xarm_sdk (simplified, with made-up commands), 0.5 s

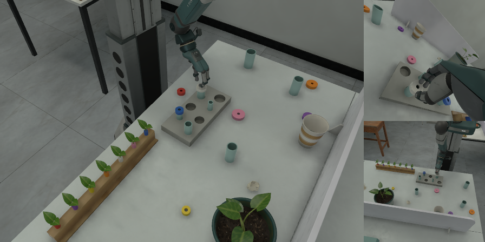R 331 -36 112, 0 1 -100, 98 -20 0, 20, tips 15 29 124, 24 64 125, 6 64 125. Base. Camera 918 -742 938, -45 46 -76, 72 70 0
arm.set_servo_cartesian([331.4, -35.8, 111.6, 179.9, -0.4, 78.7])
arm.set_gripper_position(174)
arm.move_thumb(15.3, 29.3, 124.3)
arm.move_index(23.7, 64.1, 125.0)
arm.move_middle(6.3, 63.9, 124.8)
base.move(0.0, 0.0, 0.0)

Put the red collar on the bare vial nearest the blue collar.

arm.set_servo_cartesian([270.2, -49.7, 128.9, 179.8, -0.4, 72.2])
arm.set_gripper_position(178)
arm.move_thumb(15.1, 29.8, 124.0)
arm.move_index(23.7, 64.3, 125.1)
arm.move_middle(6.3, 63.5, 125.2)
